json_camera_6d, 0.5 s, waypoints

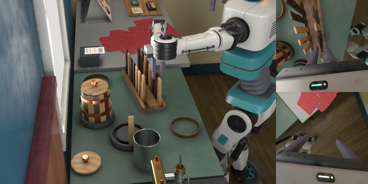R 460 -499 2122, 0 82 57, 62 -45 64, 128. L 95 -81 1806, 0 82 57, 95 -17 25, 30. Base. Camera 1130, 0 -82 -57
{"right": {"position": [0.460, -0.499, 2.122], "rotation": [-0.783, -0.359, 0.508, 0.622, -0.447, 0.643], "gripper": 0.128}, "left": {"position": [0.095, -0.081, 1.806], "rotation": [-0.302, -0.545, 0.782, 0.953, -0.173, 0.247], "gripper": 0.030}, "base": [0.000, 0.000, 0.000]}

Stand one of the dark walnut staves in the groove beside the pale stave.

{"right": {"position": [0.460, -0.499, 2.122], "rotation": [-0.783, -0.359, 0.508, 0.622, -0.448, 0.642], "gripper": 0.128}, "left": {"position": [0.085, -0.085, 1.811], "rotation": [-0.301, -0.547, 0.781, 0.954, -0.173, 0.246], "gripper": 0.030}, "base": [0.000, 0.000, 0.000]}
